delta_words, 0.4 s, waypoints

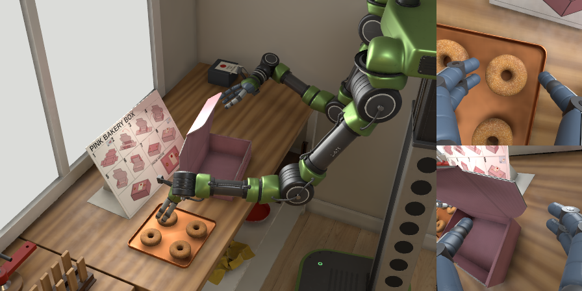R 34 1213 1857, -81 52 -29, -12 33 94, 99, tips 0 -59 146, 12 58 147, -12 58 147. L -173 1354 1407, -43 89 15, 34 0 94, 78, tips 0 48 146, 12 -47 147, -12 -47 147. Base. Camera 1414, 0 61 79, 100 0 0

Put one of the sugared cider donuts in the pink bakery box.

R right 0 open 1t500500500i500500500m500500500 L down 35 tipaway 0 close 4t500497500i500504500m500504500 B500500500
